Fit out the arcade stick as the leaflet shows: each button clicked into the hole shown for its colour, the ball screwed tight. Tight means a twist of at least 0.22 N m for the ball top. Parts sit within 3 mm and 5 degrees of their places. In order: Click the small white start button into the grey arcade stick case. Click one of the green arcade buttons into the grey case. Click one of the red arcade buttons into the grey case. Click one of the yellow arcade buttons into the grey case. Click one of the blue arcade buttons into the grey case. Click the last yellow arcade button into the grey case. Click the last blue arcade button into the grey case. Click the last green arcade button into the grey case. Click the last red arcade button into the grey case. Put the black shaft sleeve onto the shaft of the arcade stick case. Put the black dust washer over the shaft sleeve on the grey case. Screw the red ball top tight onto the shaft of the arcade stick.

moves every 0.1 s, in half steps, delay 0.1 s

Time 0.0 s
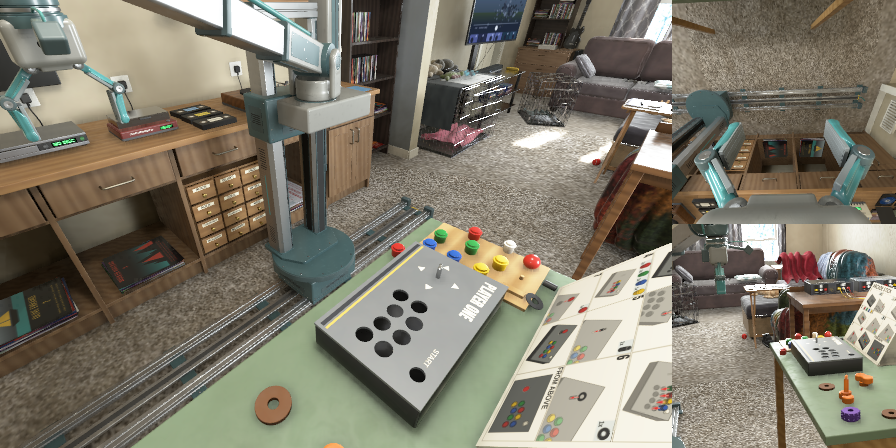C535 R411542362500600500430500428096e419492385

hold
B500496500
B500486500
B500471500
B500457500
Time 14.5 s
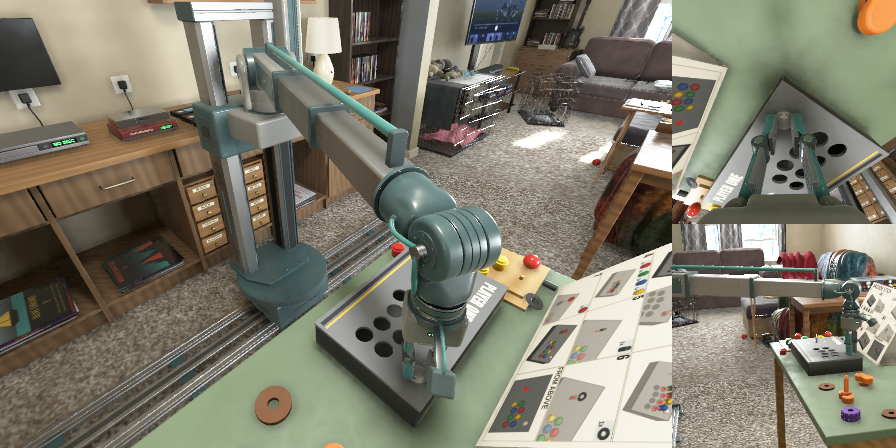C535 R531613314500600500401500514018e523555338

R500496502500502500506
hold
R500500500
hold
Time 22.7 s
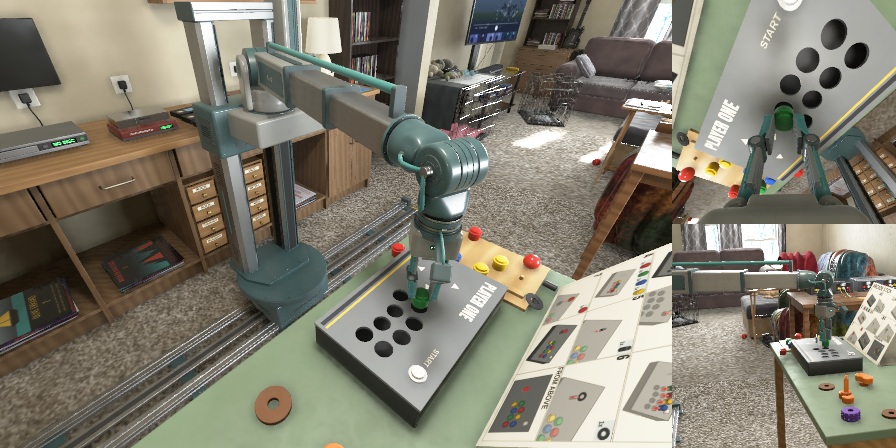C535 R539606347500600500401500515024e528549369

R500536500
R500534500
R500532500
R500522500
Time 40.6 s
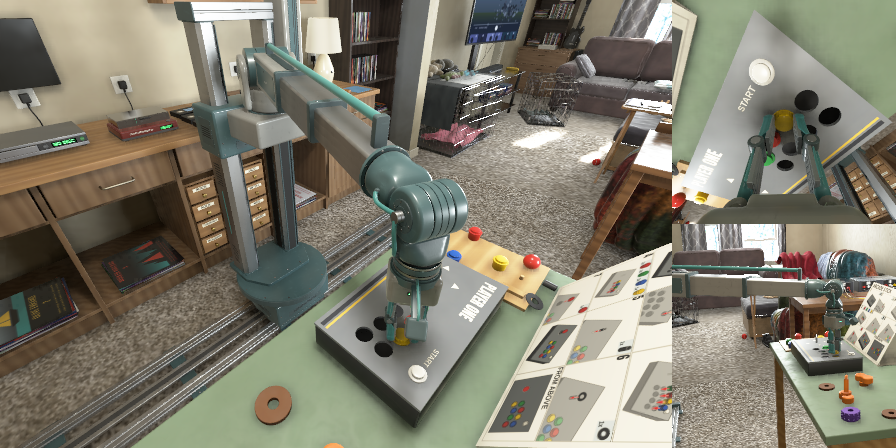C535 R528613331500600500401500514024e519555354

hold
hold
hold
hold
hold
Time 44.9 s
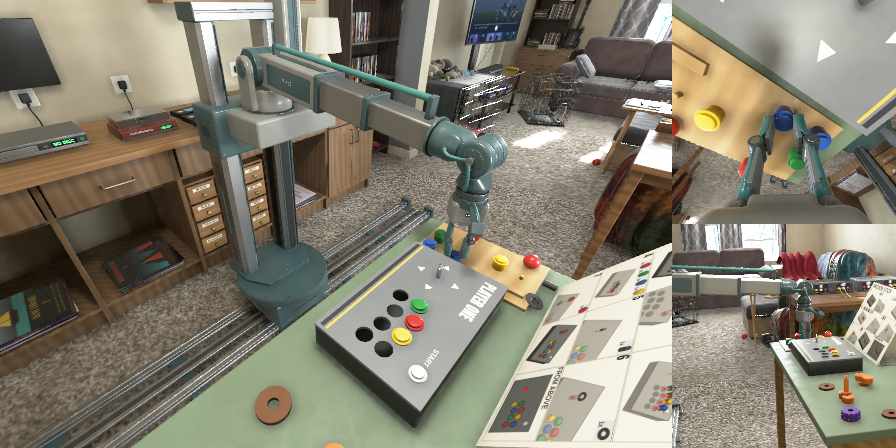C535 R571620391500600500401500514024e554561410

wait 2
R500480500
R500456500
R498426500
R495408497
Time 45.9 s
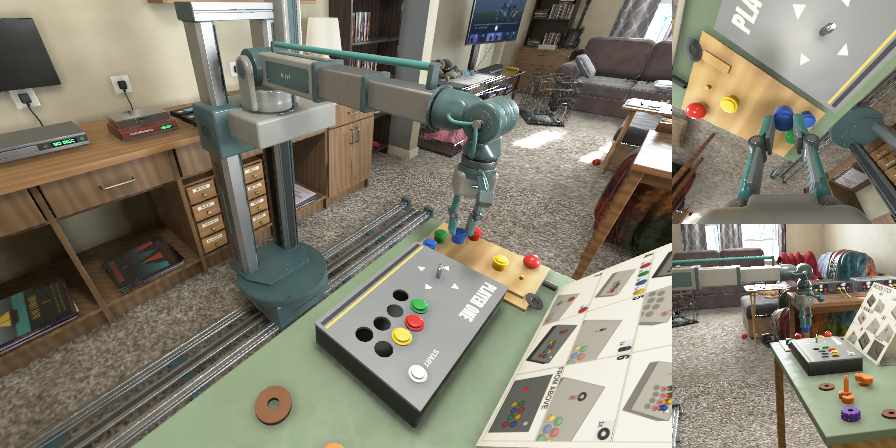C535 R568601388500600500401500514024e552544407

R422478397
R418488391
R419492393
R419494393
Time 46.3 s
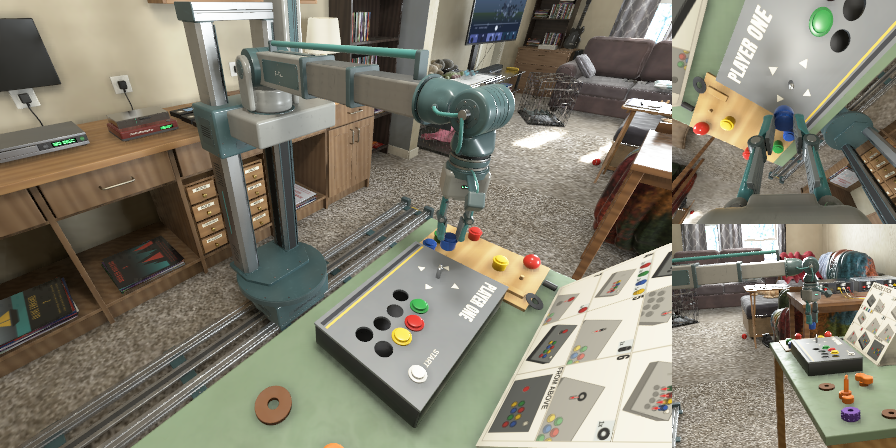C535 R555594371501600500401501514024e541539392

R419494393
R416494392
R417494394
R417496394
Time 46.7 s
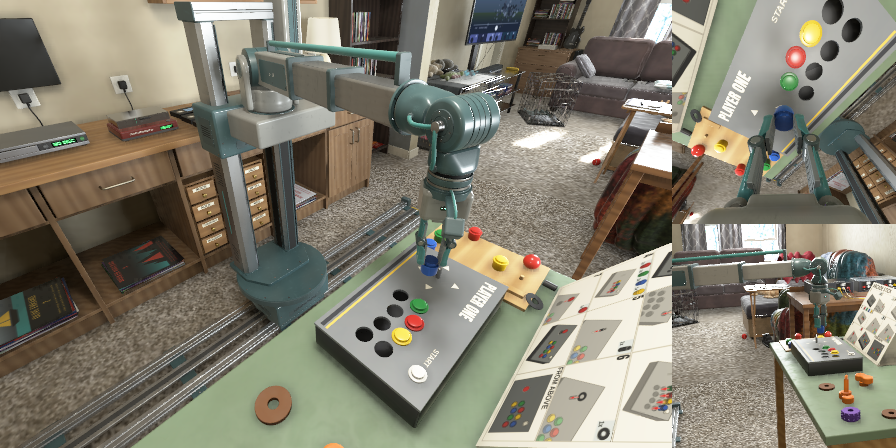C535 R541593352501600500401501514024e529538374

R419502393
R422512397
R437532416
R454548439
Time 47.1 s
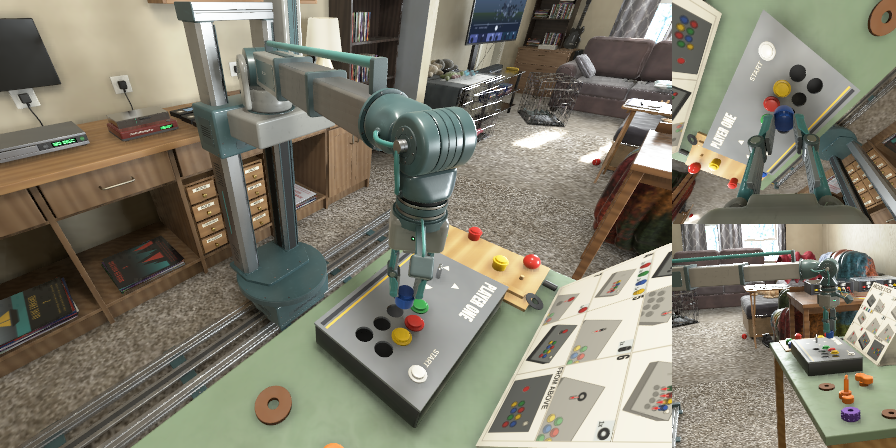C535 R527594333501600500401501514024e517538357

R475552466
R489546484
R495532497
R498518500
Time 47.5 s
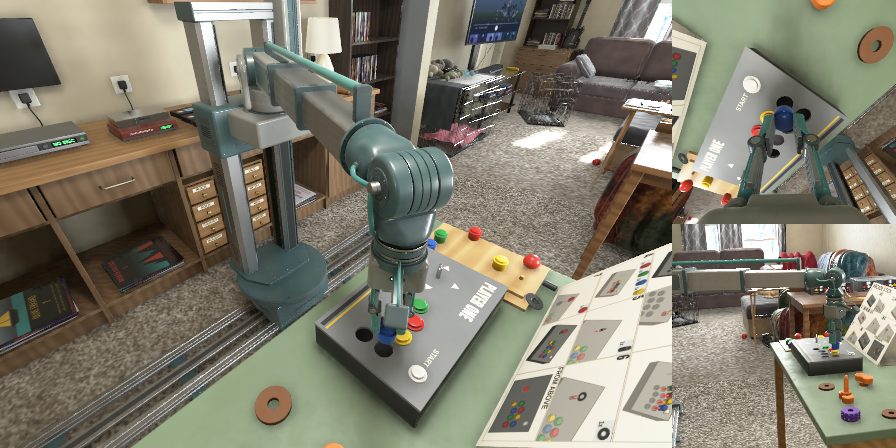C535 R521602325500600500401500514024e512545349

hold
hold
hold
R500512500
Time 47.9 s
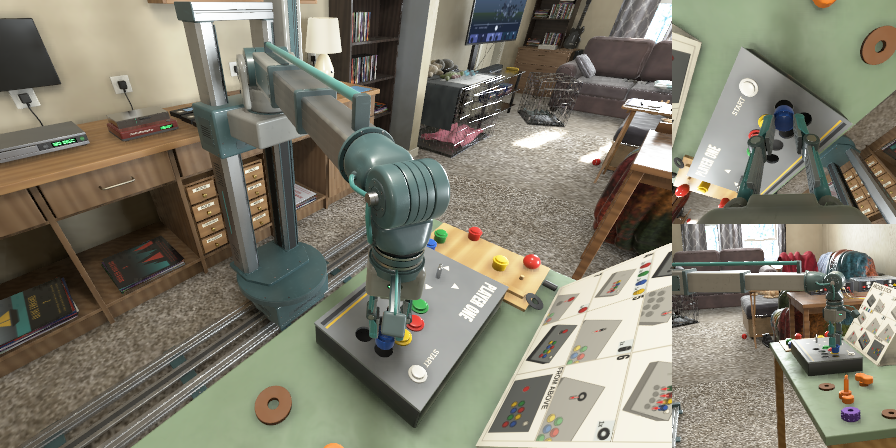C535 R520604325500600500401500514024e512547349

R500522500
R500532500
R500534500
R500536500
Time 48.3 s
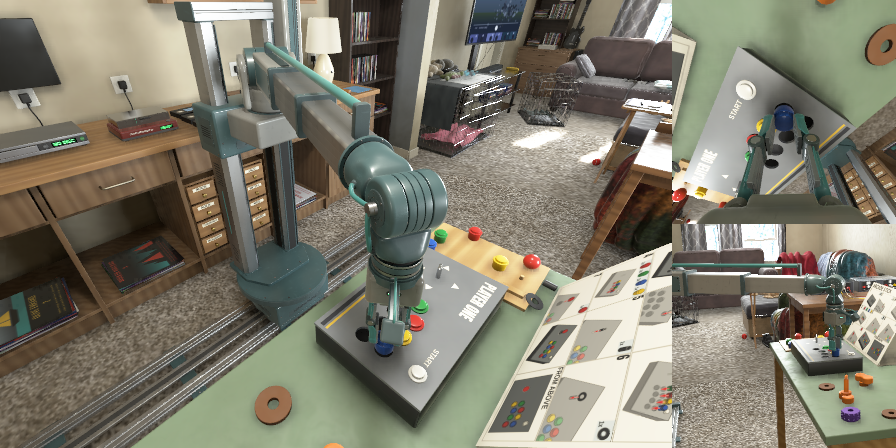C535 R520608325500600500401500514024e512550349

R500536500
R500532500
R500522500
R500508500
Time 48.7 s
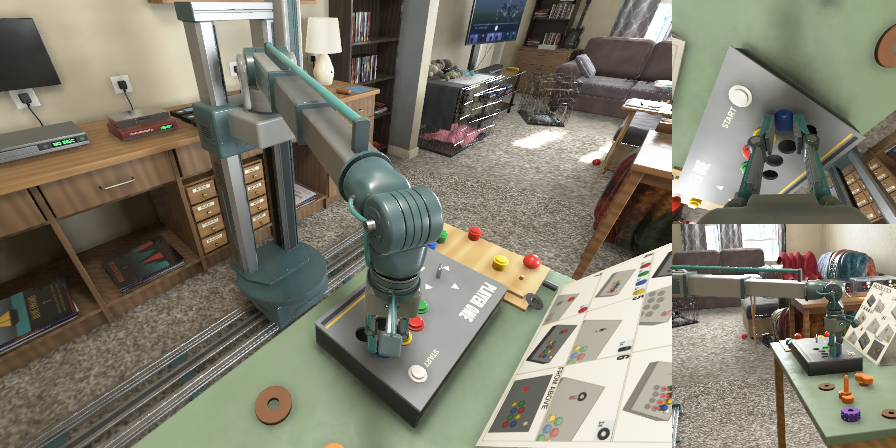C535 R520613325500600500401500514024e512555349

R500498500
R500496500
hold
hold
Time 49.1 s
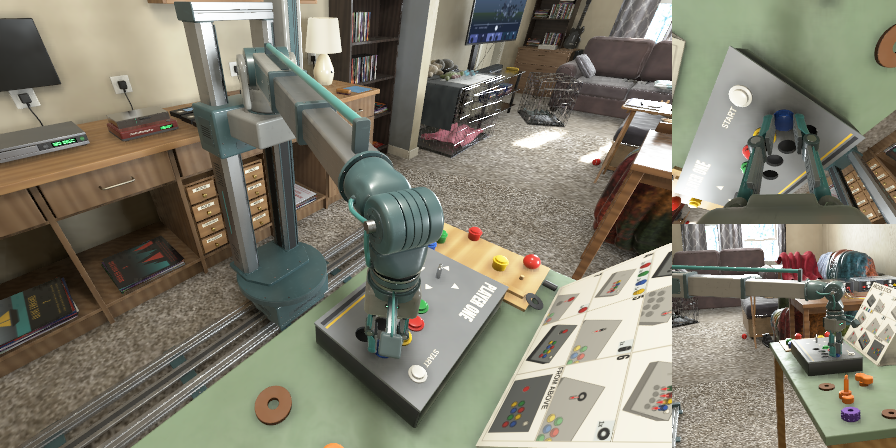C535 R520613325500600500401500514024e512555349

R500496500500500500515
R500496500500500500506
hold
hold
hold
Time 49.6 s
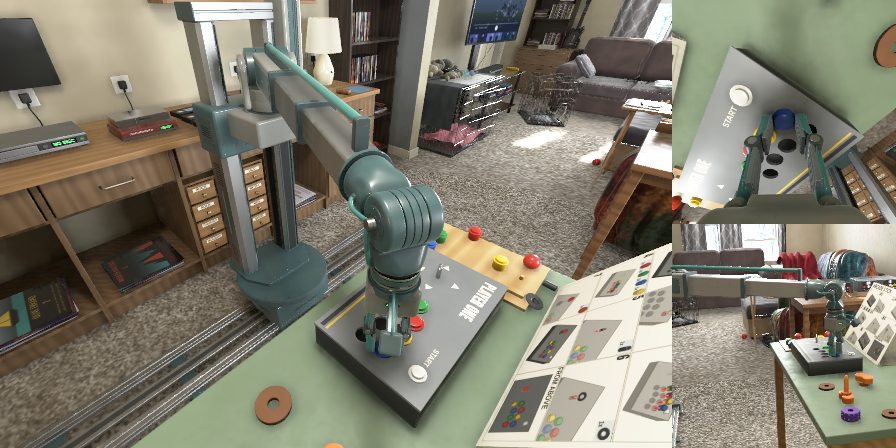C535 R520612325500600500401500514030e512555349

hold
R500480502
R505458505
R524440520
R548438538500498500508
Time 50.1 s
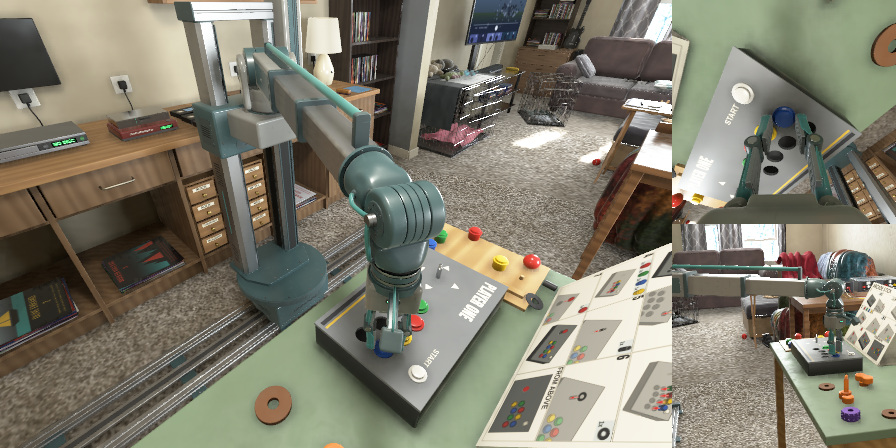C535 R520609325500600500401500514030e512552349

R574452559
R594472576500496502500
R603488584
R608496588500496500500
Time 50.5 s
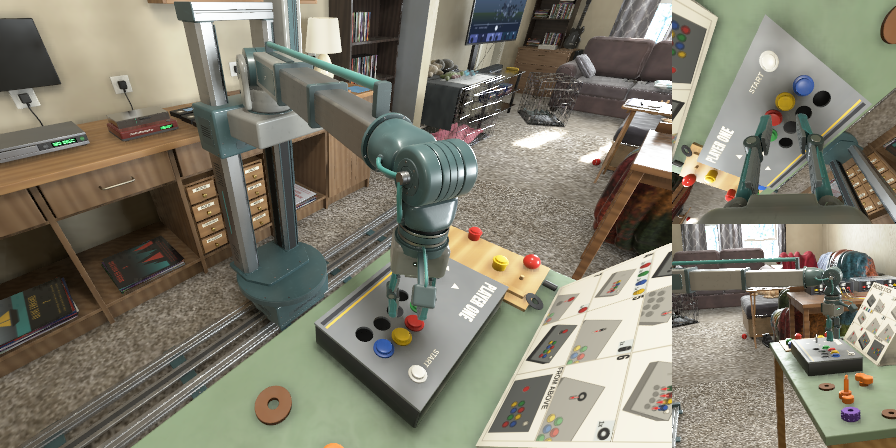C535 R531601334500600500401500513035e522544357

R608498588
R608500588502496498500
R610500587502496500500
R610500587
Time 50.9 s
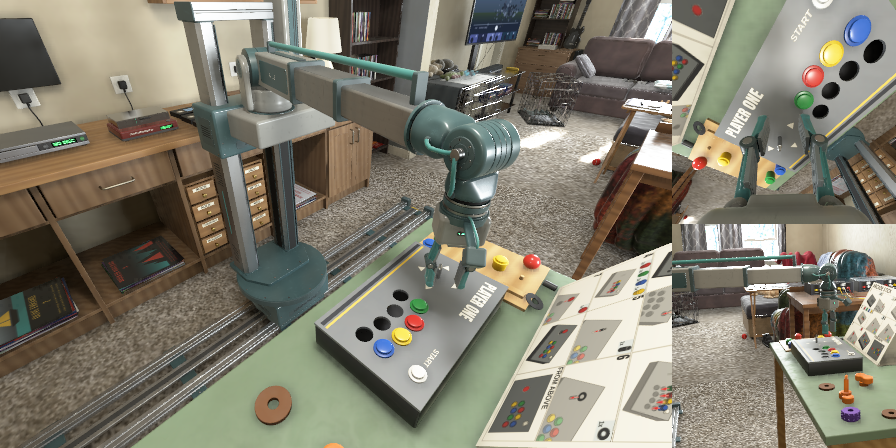C535 R550600349500600500401500511038e538544371

R608500588500496500500
R608500588
R608500588500496498500
R608500588
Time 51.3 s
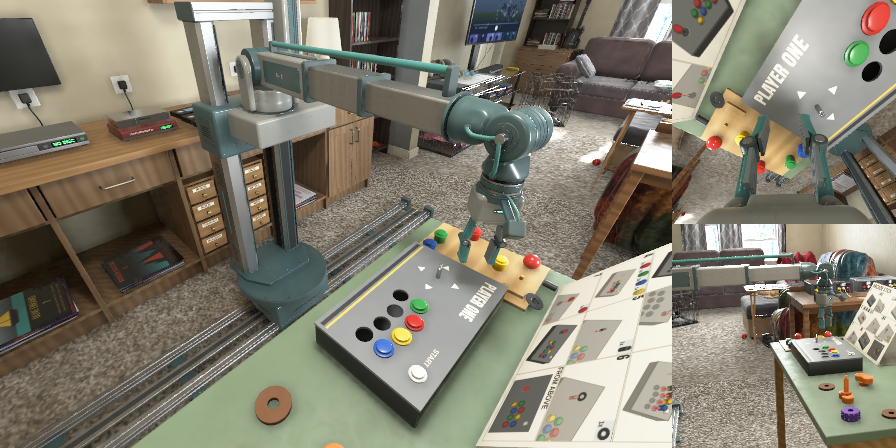C535 R569600365500600500400500509038e555544385

R606508588500496500500
R601520585
R582540568
R558556546502498500500
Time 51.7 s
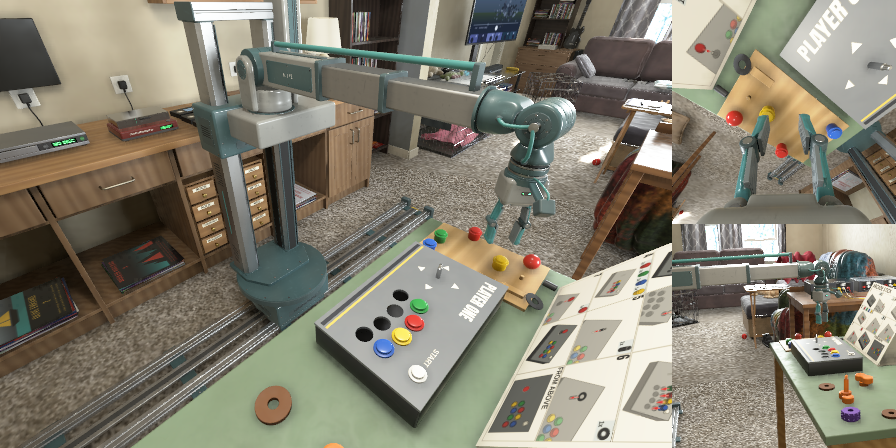C535 R588601380499600499400499507038e572545399

R531556525
R514548510
R505530503
R500520500
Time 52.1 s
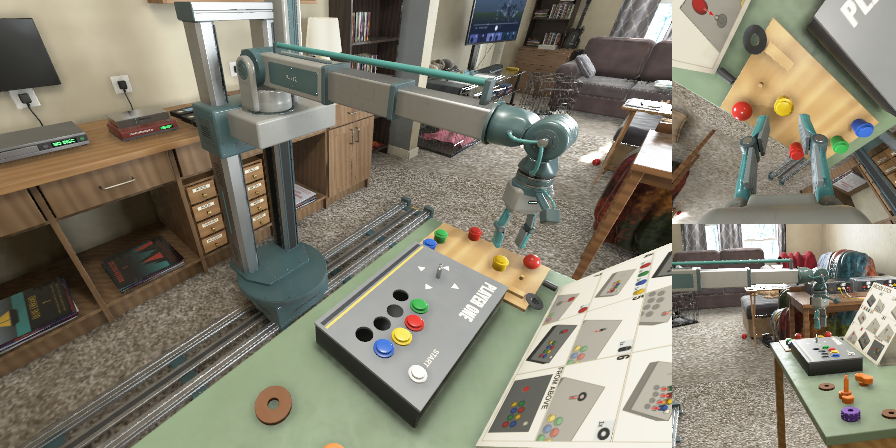C535 R596610386499600500400499506038e579553404

R500510500
hold
hold
hold
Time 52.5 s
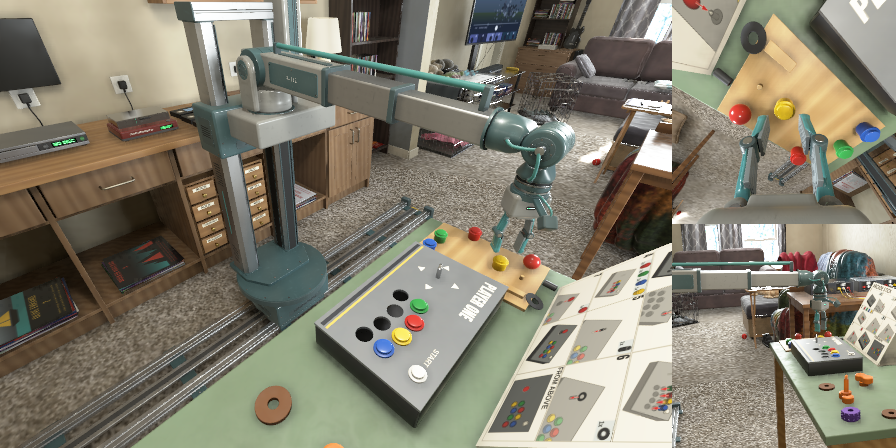C535 R596613386500600500400500506038e579555404

R498520500
R496538501
R496544501
R500534498
R500520500
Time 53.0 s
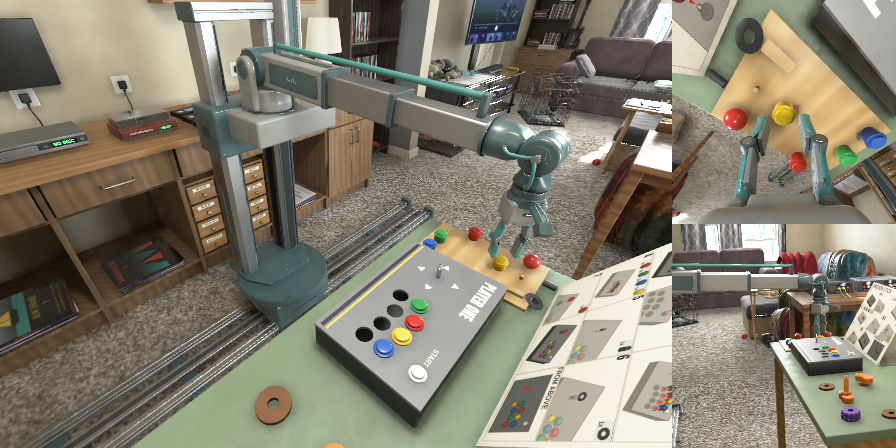C535 R596618386500600500400500506038e578559404

hold
hold
R500500500500500500474
hold
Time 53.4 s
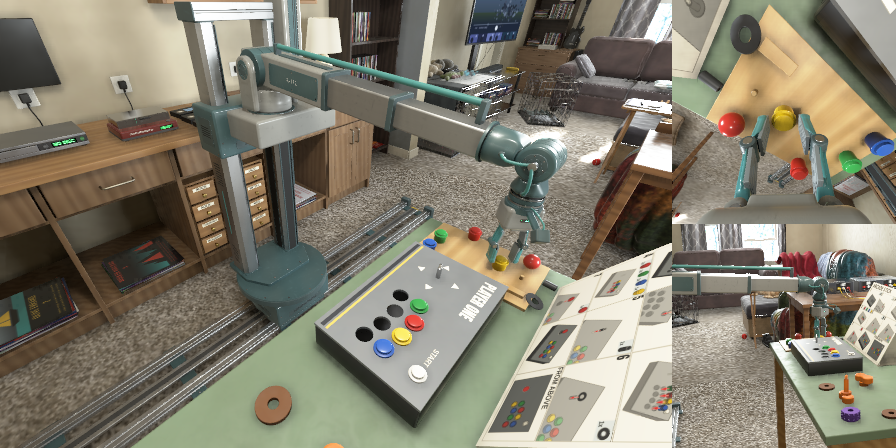C535 R596620386500600500400500506038e578562404

hold
hold
hold
hold
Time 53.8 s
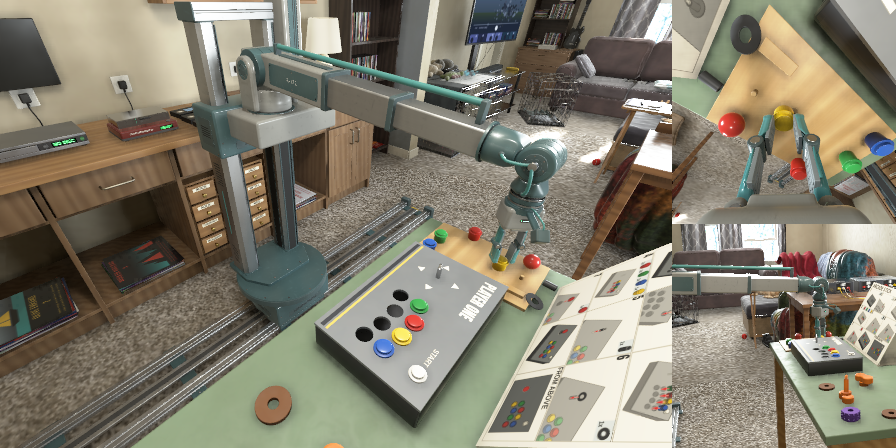C535 R596620386500600500400500506024e578562404

hold
hold
R500480500
R500456500
R498426498
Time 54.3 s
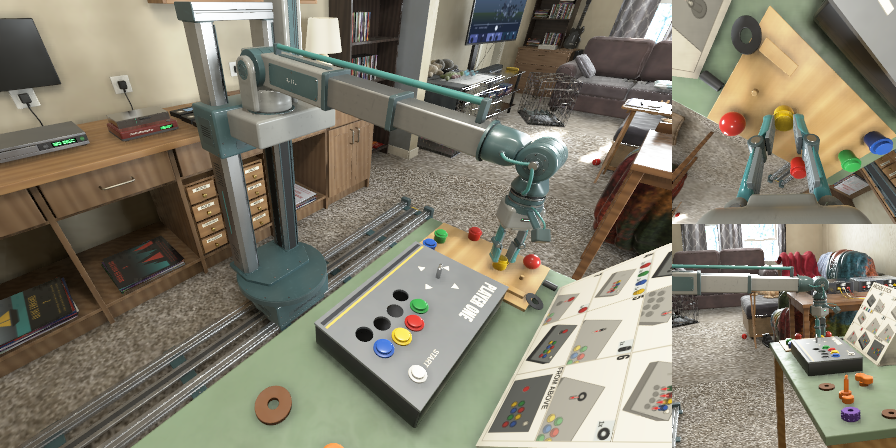C535 R596619386500600500400500506024e578561404

R493410497
R471402485
R444408472500498500500
R414430455
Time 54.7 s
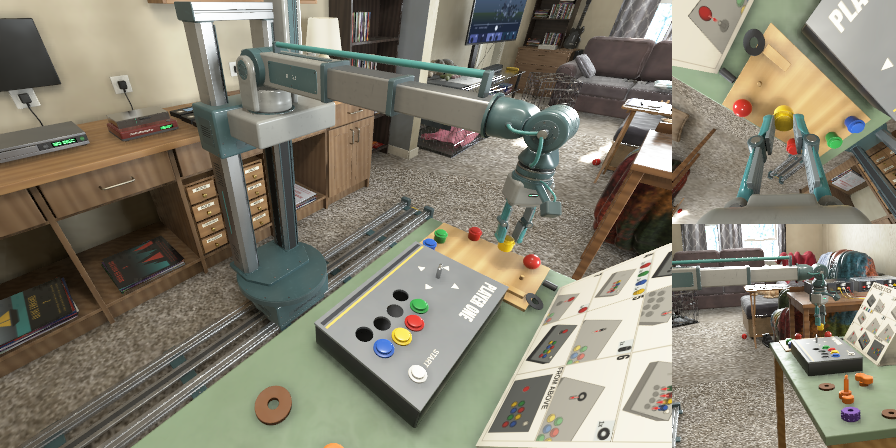C535 R593603385500600500400500506024e577549403

R396458446
R385478442
R383488441
R381490439
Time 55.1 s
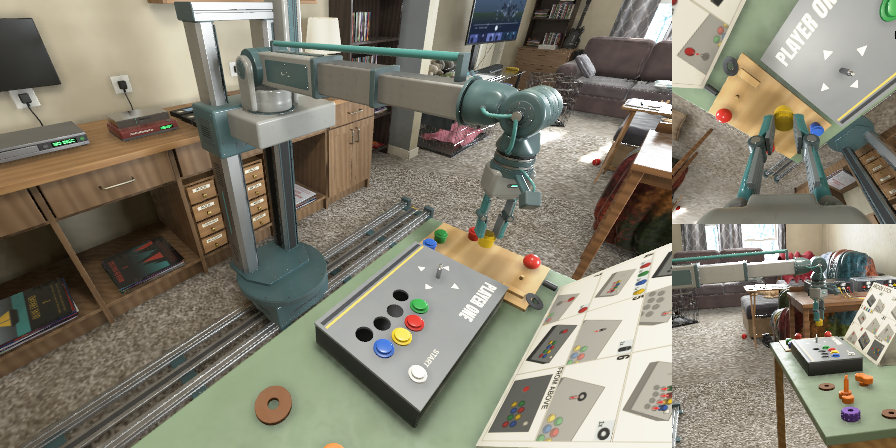C535 R575596376500600500400500505024e562540396

R381490439
R381490439
R381492439
R381498439500498500500
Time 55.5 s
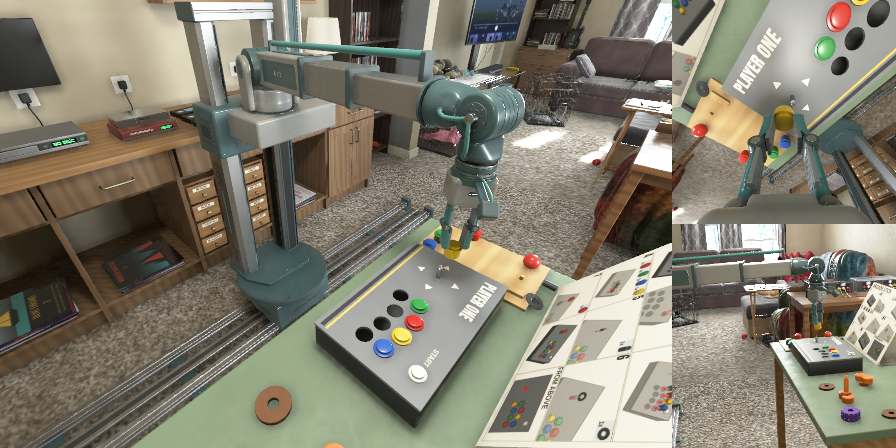C535 R554594365500600500400500505024e543539387

R385508442
R406528453
R433544466
R464550480
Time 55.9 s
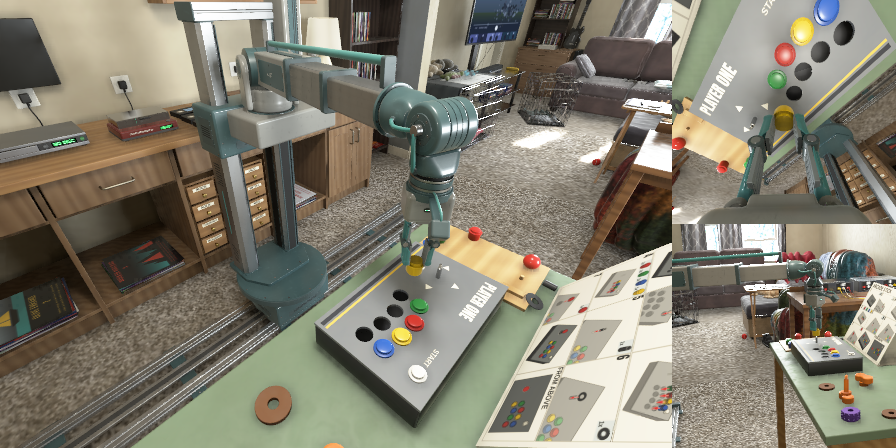C535 R535596356501600501400501504024e525540378

R484544489
R495532497
R498518498
hold
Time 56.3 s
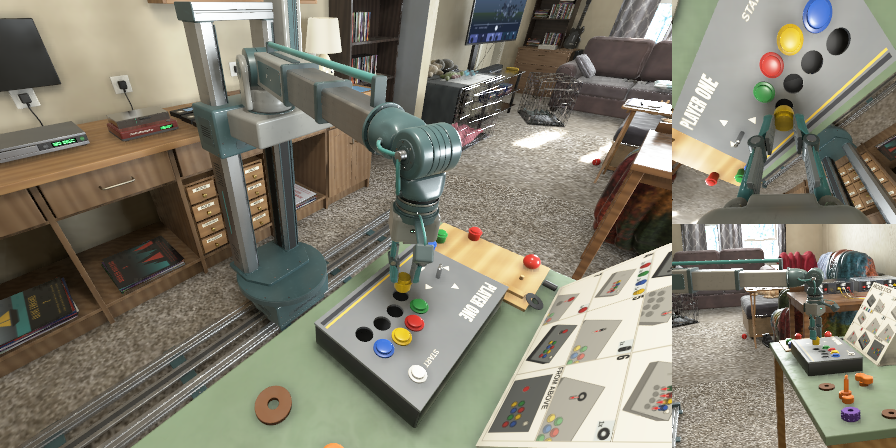C535 R532603354500600501400500504024e521546376

hold
hold
R500512500
R500522500
R500532500
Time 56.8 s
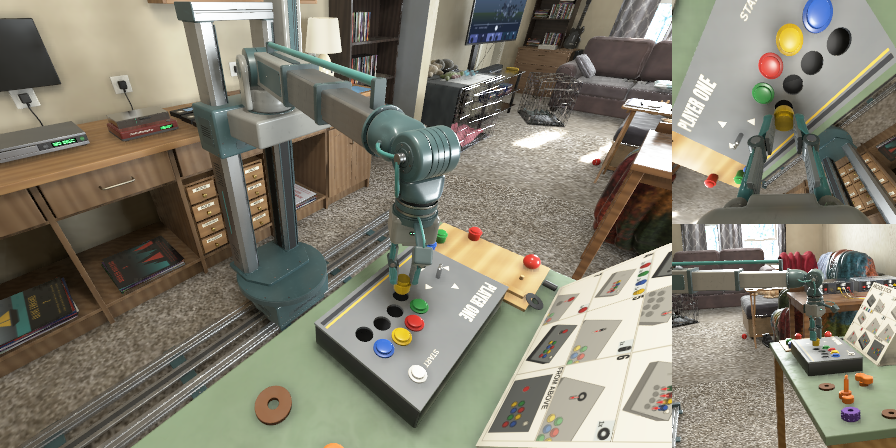C535 R532604354500600500400500504024e521548376

R500536500
R500536500
R500536500
R500530500
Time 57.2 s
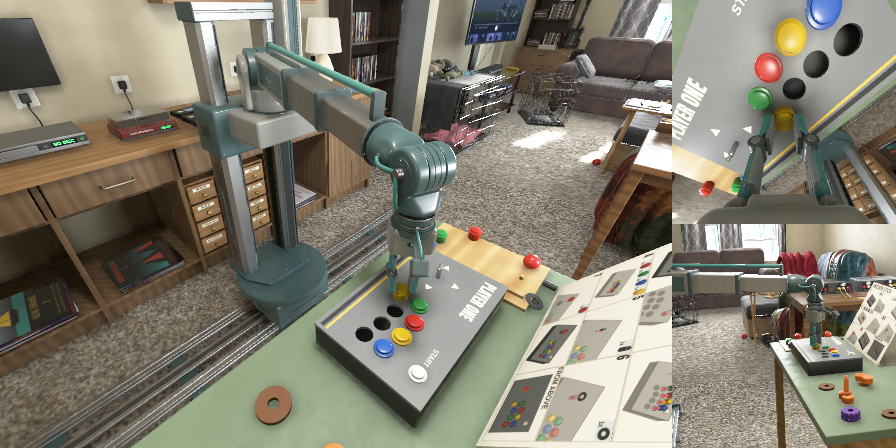C535 R532610354500600500400500504024e521553376

R500522500
R500508500
R500498500500500500500
R500496500
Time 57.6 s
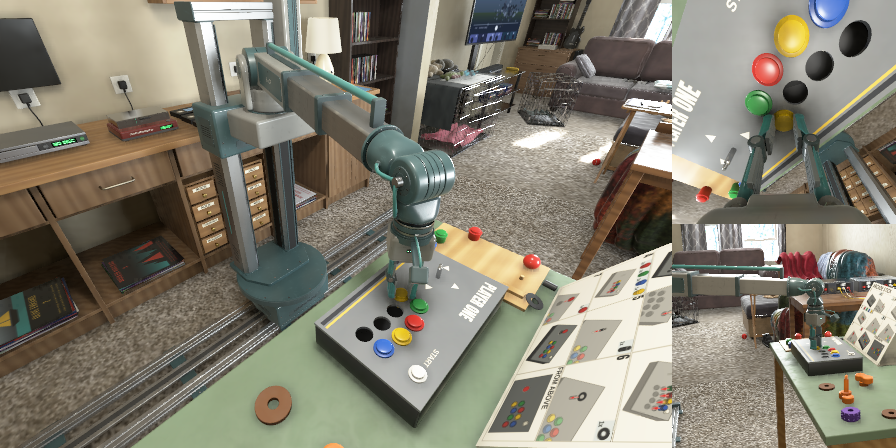C535 R532613354500600500400500504024e522555376

hold
hold
R500496500500500500515
R500496500500500500506
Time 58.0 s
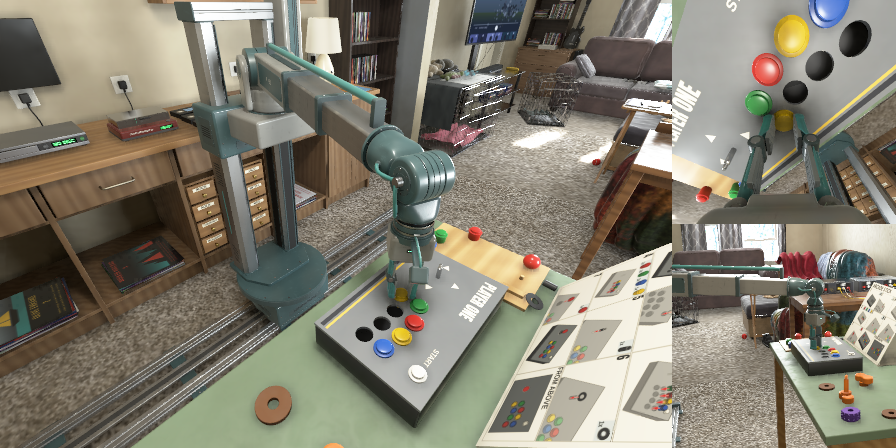C535 R532613354500600500400500504024e521555376

hold
hold
hold
hold
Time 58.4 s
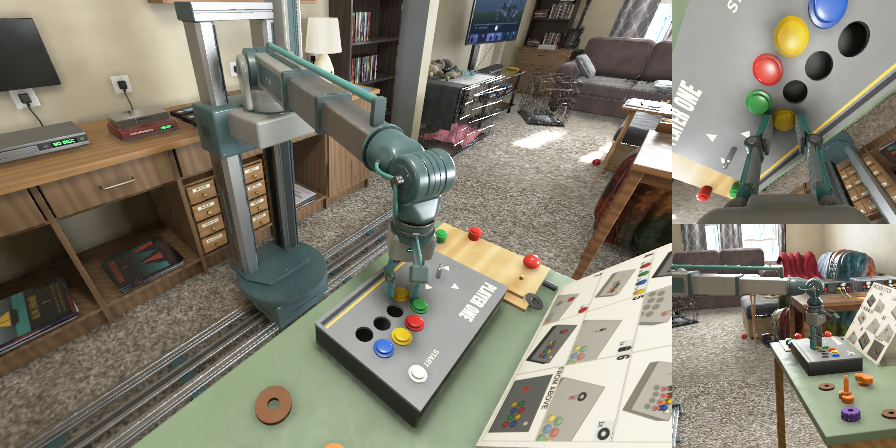C535 R532612354500600500400500504030e521555376

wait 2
R500480500
R503460504
R512442522
R525438546500500500508
R541450576
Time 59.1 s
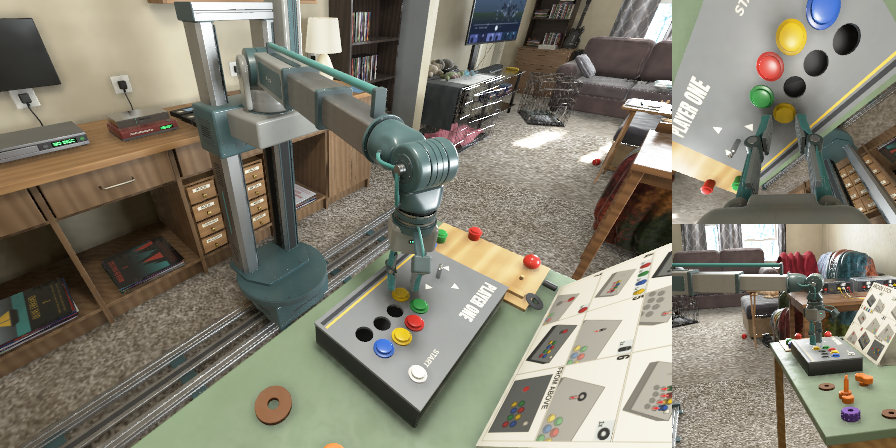C535 R533607354500600500400500504030e522550377

R553470596
R559488607
R562496612
R562498614
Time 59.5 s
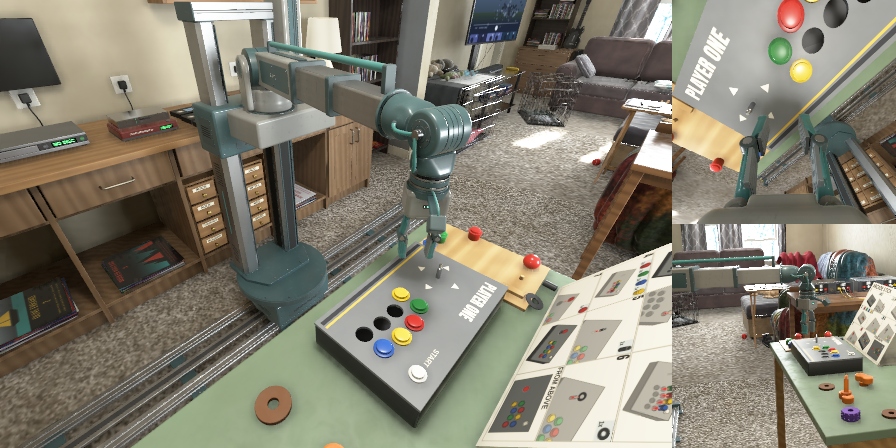C535 R541600369500600500400500504038e529544391

R560502615
R560510611
R558522605
R547540585
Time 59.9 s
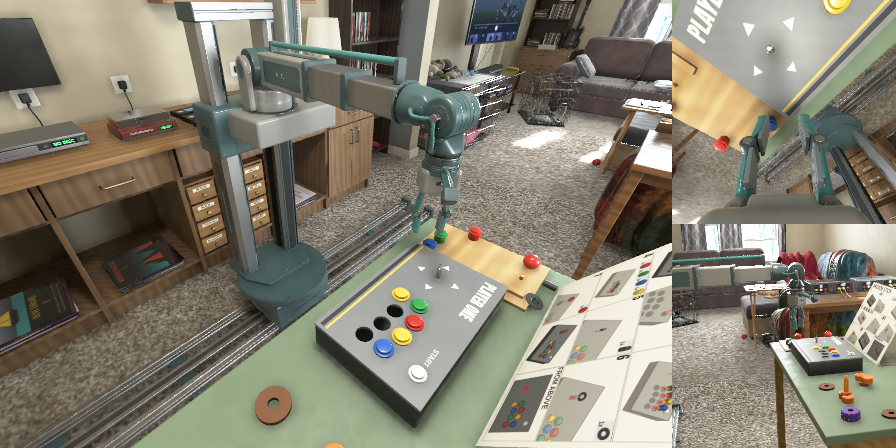C535 R552601389500600500400500504038e537544410

R534552561
R518556533
R509548515
R503532504
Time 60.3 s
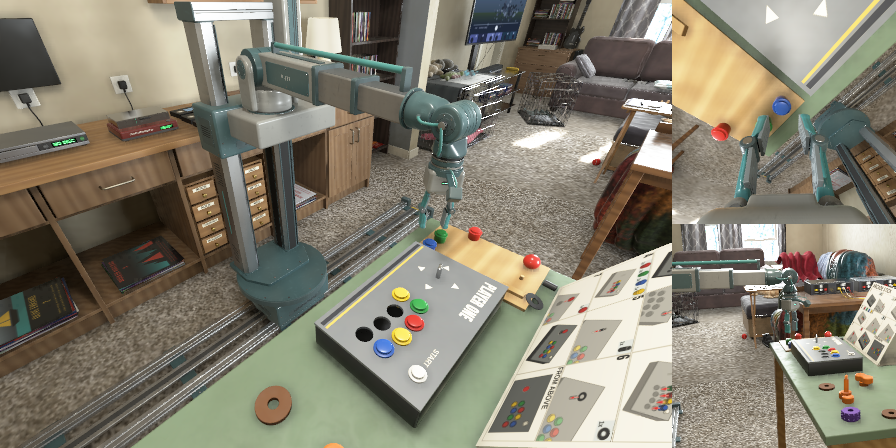C535 R558609401499600500400499504038e543551421

R500518500
hold
R500502500
hold
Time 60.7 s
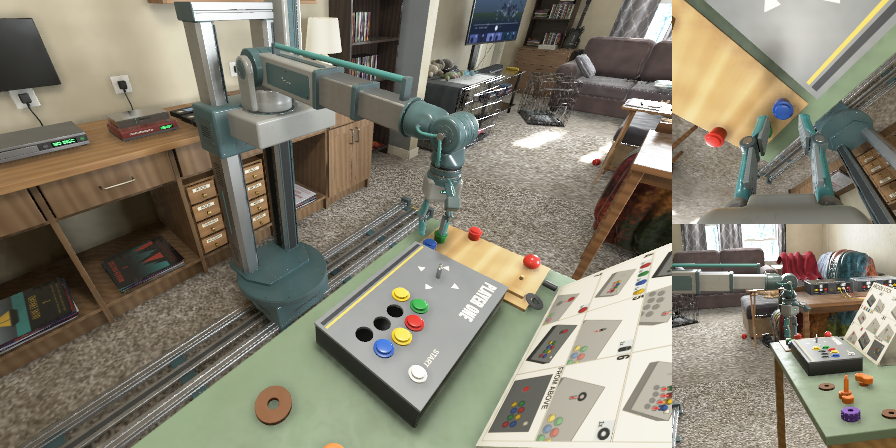C535 R559613402500600500400500504038e543555421

hold
R500520500
R502538502
R502546502
R502536500
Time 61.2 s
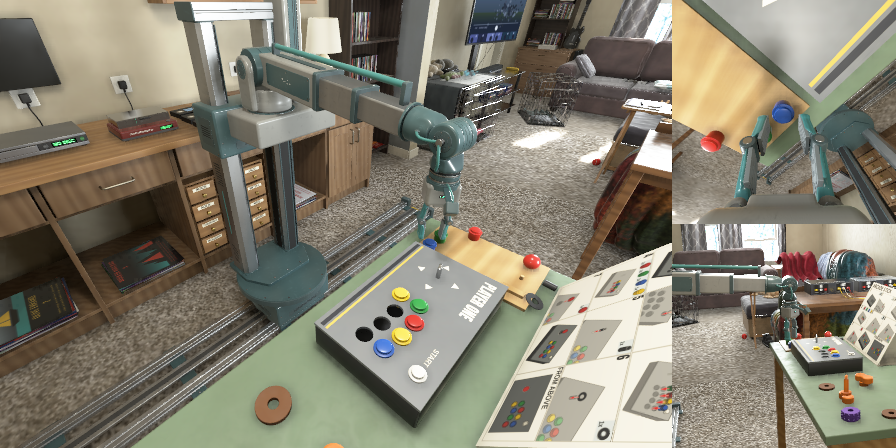C535 R559617402500600500400500504038e543557421

R500520500
hold
hold
R500500500500500500474
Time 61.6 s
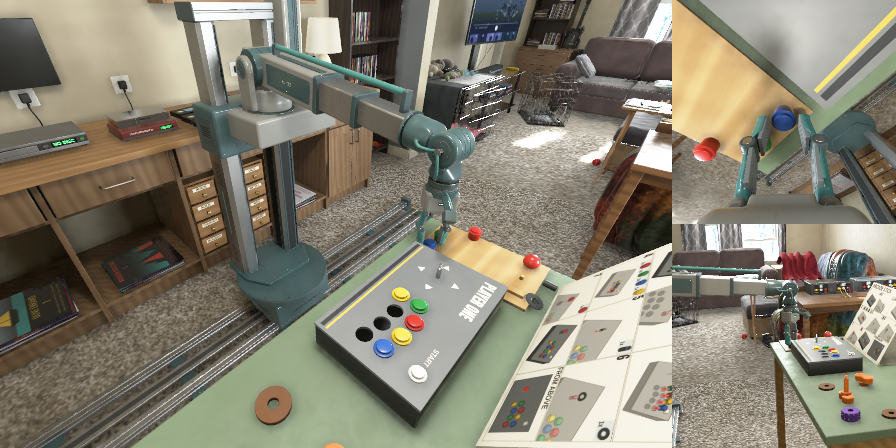C535 R559620402500600500400500504038e543561421

hold
hold
hold
hold
